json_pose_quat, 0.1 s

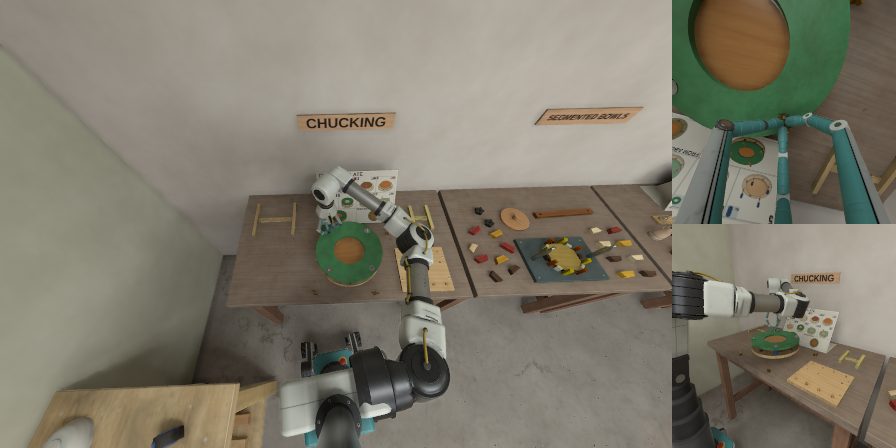R 612 -68 113, 0 0 -100, 34 94 0, 3, tips 0 -7 196, 8 4 197, -8 2 197. Base. Head -10 58. Camera 91 -17 1006, 52 -9 -85, -17 -98 0
{"arm": {"position": [0.612, -0.068, 0.113], "rotation": [0.002, 0.174, 0.985, 0.001], "gripper": 0.003, "thumb": [0.000, -0.007, 0.196], "index": [0.008, 0.004, 0.197], "middle": [-0.008, 0.002, 0.197]}, "base": [0.000, 0.000, 0.000], "head": [-0.174, 1.012]}

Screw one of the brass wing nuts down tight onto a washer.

{"arm": {"position": [0.611, -0.069, 0.111], "rotation": [0.002, 0.192, 0.981, 0.001], "gripper": 0.038, "thumb": [0.000, -0.029, 0.199], "index": [0.025, 0.015, 0.199], "middle": [-0.026, 0.015, 0.199]}, "head": [-0.173, 1.012]}
